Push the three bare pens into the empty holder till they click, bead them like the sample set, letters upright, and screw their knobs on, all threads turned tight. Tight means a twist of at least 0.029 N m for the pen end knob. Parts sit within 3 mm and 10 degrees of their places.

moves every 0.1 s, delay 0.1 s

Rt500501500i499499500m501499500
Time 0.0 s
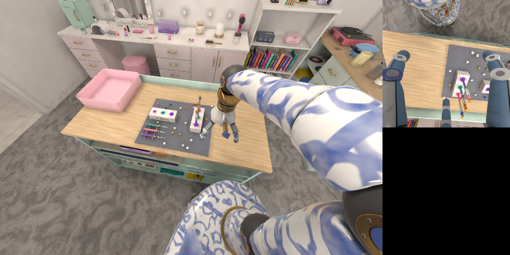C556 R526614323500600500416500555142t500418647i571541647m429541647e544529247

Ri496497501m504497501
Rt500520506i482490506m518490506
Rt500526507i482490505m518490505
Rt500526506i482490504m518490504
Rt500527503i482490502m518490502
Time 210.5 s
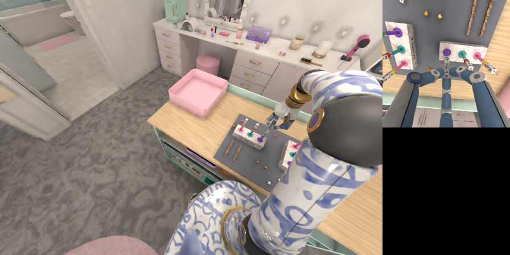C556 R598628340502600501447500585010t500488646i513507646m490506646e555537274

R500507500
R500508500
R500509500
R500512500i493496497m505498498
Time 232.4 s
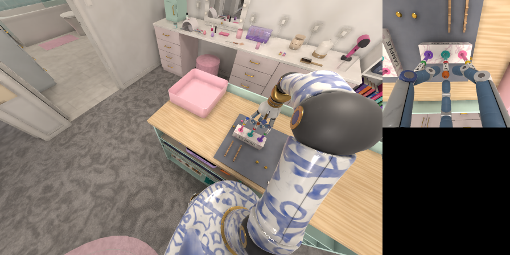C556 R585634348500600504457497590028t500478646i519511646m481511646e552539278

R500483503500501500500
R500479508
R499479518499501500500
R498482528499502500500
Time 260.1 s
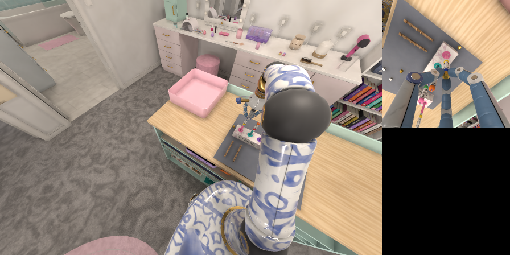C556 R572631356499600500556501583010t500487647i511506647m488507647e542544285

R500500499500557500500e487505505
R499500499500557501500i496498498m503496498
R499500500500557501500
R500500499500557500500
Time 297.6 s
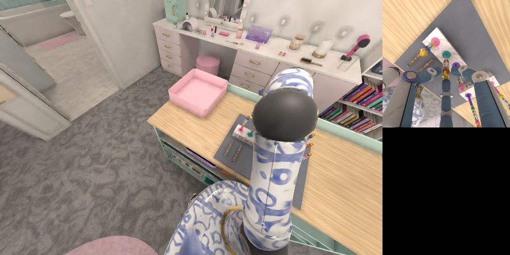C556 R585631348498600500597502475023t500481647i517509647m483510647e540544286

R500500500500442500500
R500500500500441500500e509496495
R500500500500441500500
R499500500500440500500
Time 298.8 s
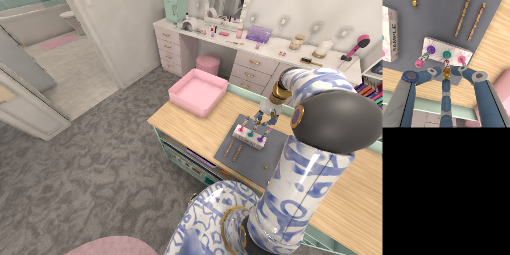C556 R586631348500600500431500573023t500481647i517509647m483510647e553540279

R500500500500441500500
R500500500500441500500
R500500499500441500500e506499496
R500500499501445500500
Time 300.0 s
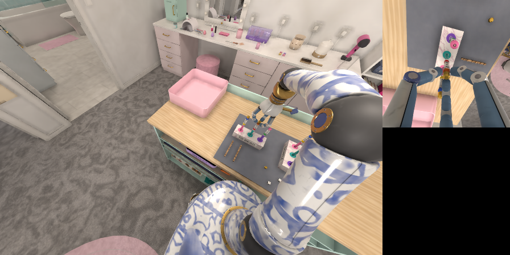C556 R586631348500600501423501437017t500484647i514508647m485508647e559539276

Rt500505500i495497500m504497500
Rt500505500i495497500m504497500
Rt500501499i497498498m502499499
Rt500502498i496497497m504498497
R500500500500504500500
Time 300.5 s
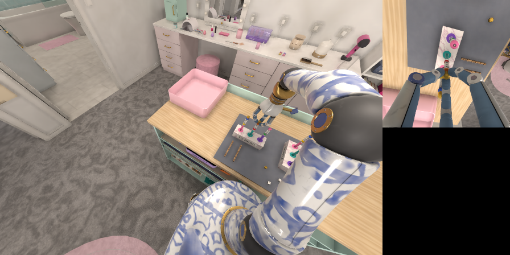C556 R586630348500600502423501437010t500487647i511507648m488507648e559539276

R500500500500524500500i497498498
R500499500500546500500
R500499500500558500500
R500499500500561500500
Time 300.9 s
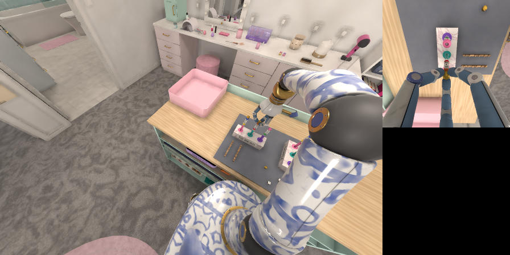C556 R585631348500600501406500466010t500487646i511506647m488507646e558539276

R500499500500561501500e489502506
R500499500500560501500
R500499501499560500500i495499498m502497499
R500500500499560500500
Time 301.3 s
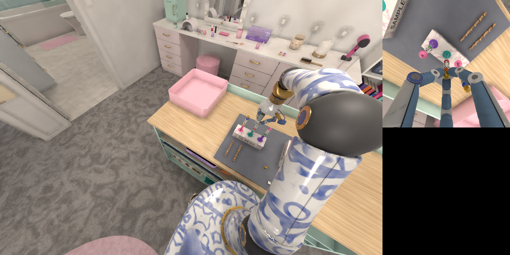C556 R585631348500600501414500551011t500487646i512506647m488507646e553540278

R500500500500560500500
R500499500500561500500
R501499500500561500500
R501500500500560500500e488503507
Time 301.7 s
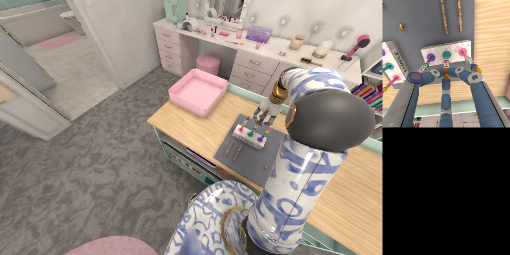C556 R585631348500600499484501599011t500487646i511506647m488507647e550541281

R500500500500560500500
R500499500500559500500
R501500500500560500500
R501500500500561500500
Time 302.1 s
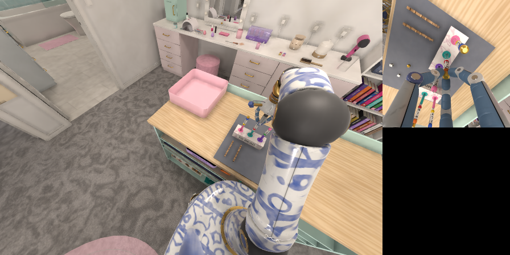C556 R585631348499600499565501576010t500487646i511506647m488506647e546542283

R500499500500560500500e487505506
R500500499500559500500
R500500499500560500500
R500500500500560500500
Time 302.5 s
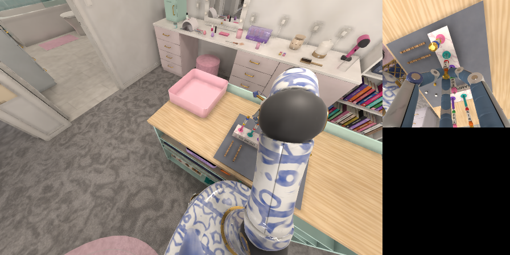C556 R585631348498600500600502499010t500487646i511506647m488506647e541544286

R500499500500560500500e484508507
R500500499500560500500
R500500500500560500500
R500499500500560500500m504499498
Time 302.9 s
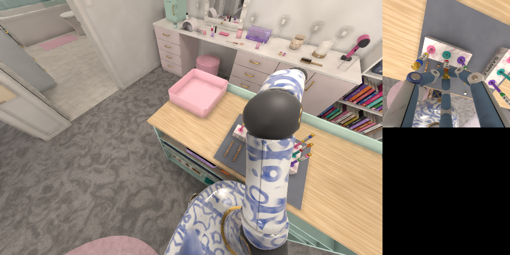C556 R585631348498600501571502430010t500487646i511506647m488506647e535547289

R500500500500560500500e483513510
R500500499500560500500
R499500500500560500500
R500500500500557500500
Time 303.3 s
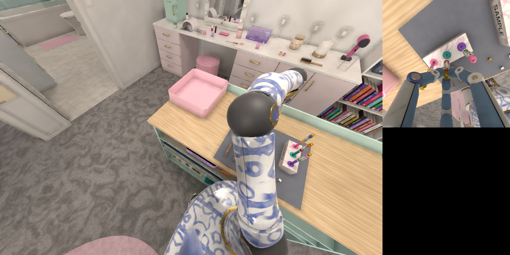C556 R586631348499600502481501402010t500487646i511506647m488507646e528552292

R500500500500536500500
R499499500500513500500
hold
R500500500
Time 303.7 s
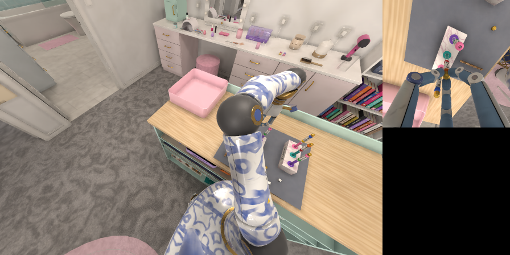C556 R585631348500600502433501426010t500487646i511506647m488507646e524556295

Rt500502499i497499498m502498499
Rt500501500i499500500m501499500
Rt500499500i501500500m499500500
Rt500498500i501501500m499501500
Rt500498500i502501500m498501500
Rt500497500i502502500m497502500
Rt500496500i505503500m496502500
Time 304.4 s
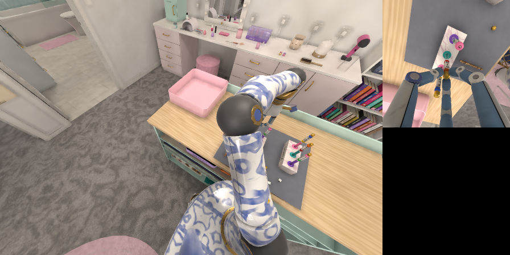C556 R585631348500600502433501425014t500485646i513507647m487508647e524556295

Rt500496500i504502500
hold
hold
R500499500500496500500
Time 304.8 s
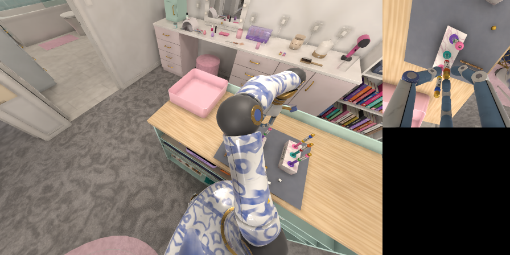C556 R585631348500600502433501425023t500481647i517509647m483510647e524556295

R500499500500476500500
R500500500500454500500e510490494
R500500500500443500500
R501500500500440500500
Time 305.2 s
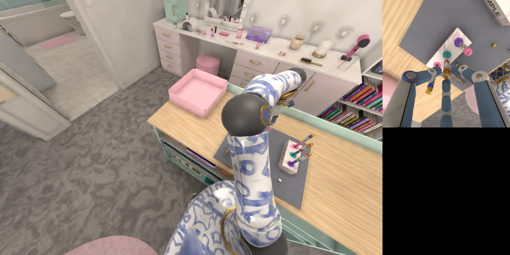C556 R585631348499600502472501404023t500481647i517510647m483510647e527553293

R501499499500440500500
R500499500500439500500
R500499500500439500500
R500499500501439500500e513492492
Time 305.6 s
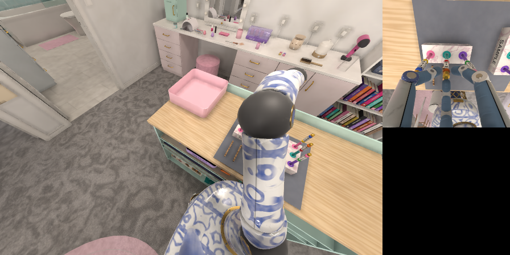C556 R585631348498600501546502411023t500481647i517510647m483510647e533548289

R500499500501440500500
R500500500500440500500
R501500500500439500500
R500500500500439500500
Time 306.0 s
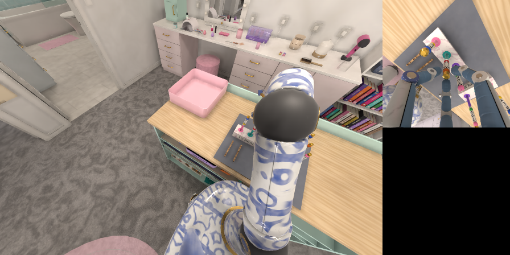C556 R585631348498600500599502490023t500481647i517510647m483510647e539545286

R500499500500440500500
R500499500500441500500
R500500500500440500500e509496495
R500500500501439500500
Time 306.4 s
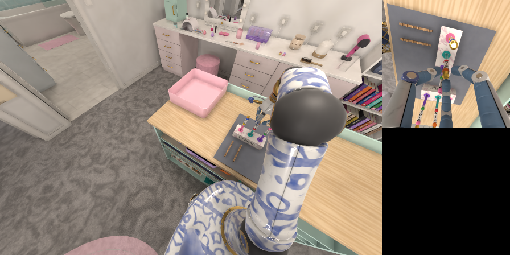C556 R585631348499600499572502570023t500481647i517510647m483510647e545542283

R500500500500439500500
R501500499500440500500
R500499500500441500500
R500499500500440500500e507498496
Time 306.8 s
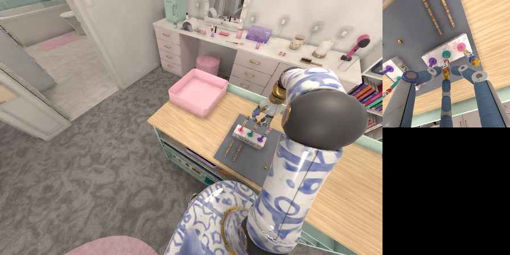C556 R585631348499600499502501600023t500481647i517510647m483510647e549541281

R500500500500440500500
R500500500500440500500
R500500499500439500500
R500499500500440500500
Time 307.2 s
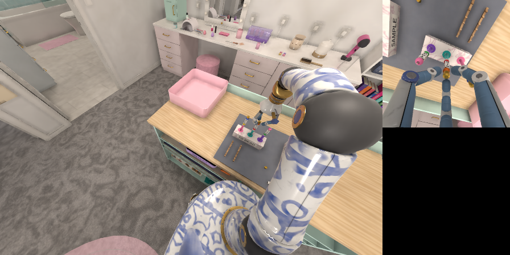C556 R585631348500600500418500558023t500481647i517510647m483510647e553540279

R500500500501439500500
R500500500501440500500
R500500499500439500500e506499496
R500499500500444500500
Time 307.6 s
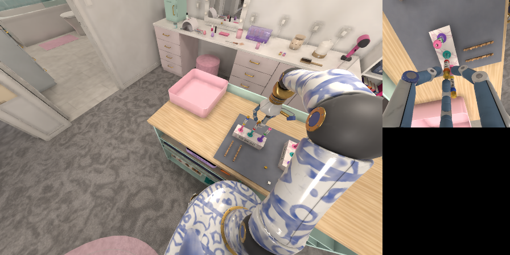C556 R585631348500600501404500473023t500481647i517510647m483510647e557539277

R500500500500464500500
hold
R500500500
hold
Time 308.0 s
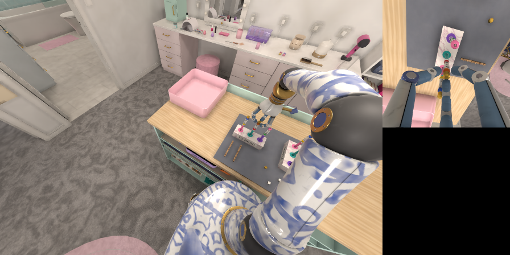C556 R585631348499600501423500436023t500481647i517510647m483510647e559539276

Rt500503500i496498499m503498500
Rt500505500i494497499m504497500
Rt500505500m504497500
Rt500505500i496498500m505497500
Rt500505500i496498500m505498500
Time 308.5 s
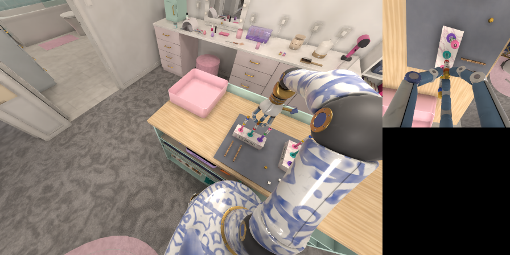C556 R586631348499600501423500436015t500485647i513507646m486508647e559539276

Rt500505500i500501500m505497500
Rt500502499i497498498m503498498
Rt500502498i495497497m504497497
R500500500500504500500
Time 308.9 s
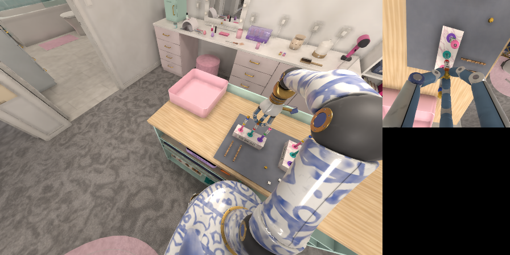C556 R585631348499600501423500436011t500488647i512507647m488507648e559539276

R500500500500524500500i496498498
R500499500500546500500m504498498
R500499500500557500500
R500500500500560500500
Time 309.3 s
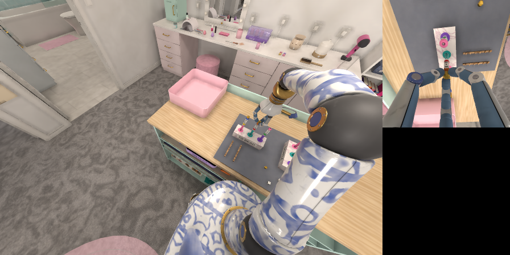C556 R585631348500600501406500465010t500487646i512506646m488506647e558539277

R500500500500561500500
R500499500500560500500e488502506
R500499500500560500500
R500499500499560500500
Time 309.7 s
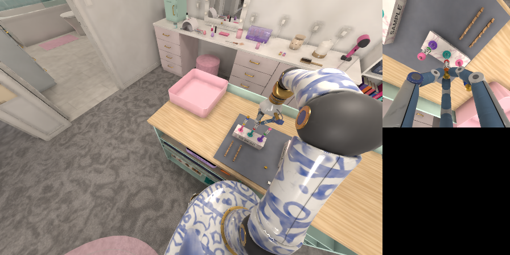C556 R585631348500600500419500559011t500487646i512506646m488507647e554540278

R500500500500560501500
R500500501500561500500
R500499500500560500500
R500500500500560500500e488503507
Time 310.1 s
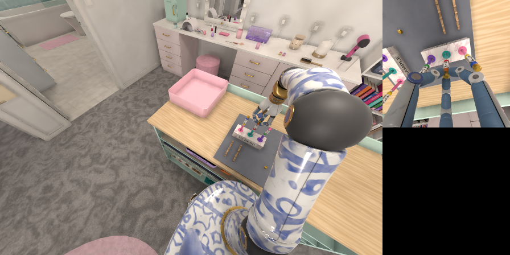C556 R585631348500600499493501600011t500487646i512506646m488506647e550541281

R500500500500560501500
R500499500500560500500
R501500500500560500500
R500500500500560500500
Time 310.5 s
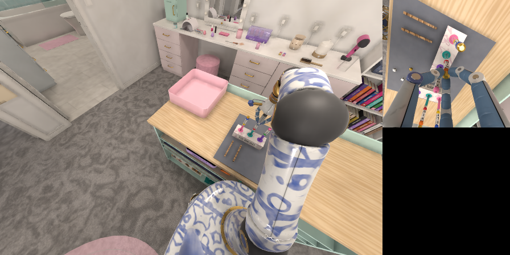C556 R585631348499600499572501569011t500487647i512506646m488506647e546542283

R500500500500561500500
R500500500500560500500e486506507
R500499500500560500500
R500499500500560500500
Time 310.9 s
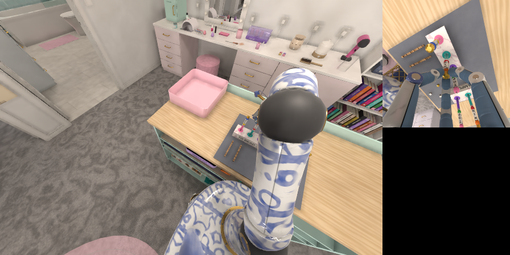C556 R585631348498600500599502489010t500487647i512506646m488506647e541544285

R500500500500560500500
R500500500500560500500e484510509
R500500500500561500500
R500500500500561500500
